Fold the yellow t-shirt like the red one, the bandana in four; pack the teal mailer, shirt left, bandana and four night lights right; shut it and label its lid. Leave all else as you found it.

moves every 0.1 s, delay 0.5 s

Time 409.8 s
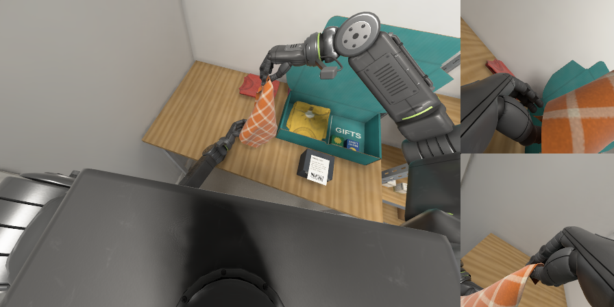C565 R526579344466594501414469541000t511537604i519541605m505542606r490538602l477540592e607569283 L523638345599487511512500401029t512481604i518440605m503440605r489439602l477438592e449623255

L499500499
L498500499
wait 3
L500499500t500497500i500503500m500503500r500502500l500503500
L501499500t500495500i500505500m500505500r500504500l500505500
L501498501i500505500m500506500r500504500l500505500
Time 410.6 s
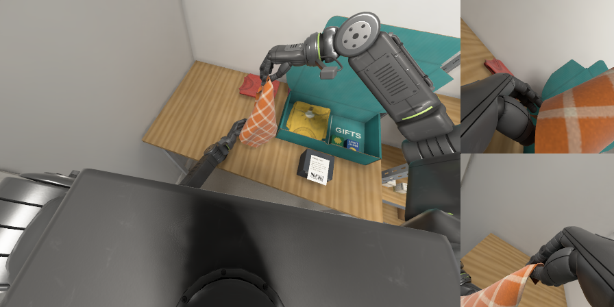C565 R526579344466594501414469541000t511537604i519541605m505542606r490538602l477540592e607569283 L524638345599487511512500401029t512482604i518440605m503440605r489439602l477438592e450623255

L501498501t500495500i500505500m500506500r500504500l500505500
Lt500496500i500505500m500506500r500504500l500505500
Lt500496500i500505500m500506500r500504500l500505500
Lt500496500i500505500m500506500r500504500l500505500
Lt500495500i500505500m500506500r500504500l500505500
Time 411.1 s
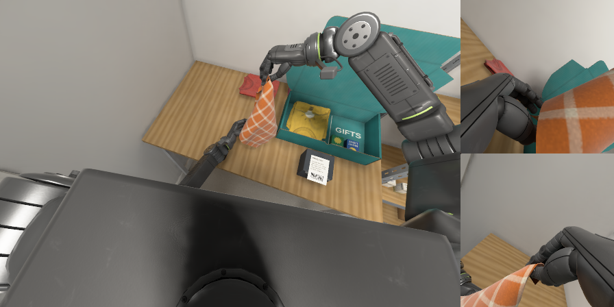C565 R526579344466594501414469541000t511537604i519541605m505542606r490538602l477540592e607569283 L524638345599487511512500401024t512479605i518443605m503442606r489441602l477440592e450623255

Lt500495500i500505500m500506500r500504500l501505500
Lt500495500i500506500r500504500l501506500
L498499499500500501500t500495500i500506499m500504499r500504500l500505500
L496498500500501502500t500495499i500507498m500506499r500505500l500505500
